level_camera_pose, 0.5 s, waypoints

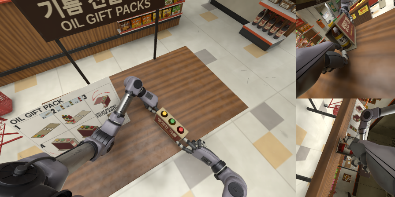R 249 664 118, 6 37 93, -99 -10 10, 0, tips 57 103 74, 30 144 94, 5 41 64, -20 143 100, -27 36 54. L 25 716 302, 14 98 -12, -88 18 44, 0, tips 33 -78 94, 27 -111 121, 5 -40 64, -11 -37 59, -27 -36 55. Base. Head 30 62. Camera 713, 0 88 47, 100 0 0
R562666279506537593401490510000t500500500i500500500m500500500r500500500l500500500 L506679325514598488412518544000t500500500i500500500m500500500r500500500l500500500 B500500500 E500500

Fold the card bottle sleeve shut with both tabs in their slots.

R564667281509529595400499510000i516495505m500500501r481502492l500499500 L505682325509599491411512544000i497532505m500501500r500500501
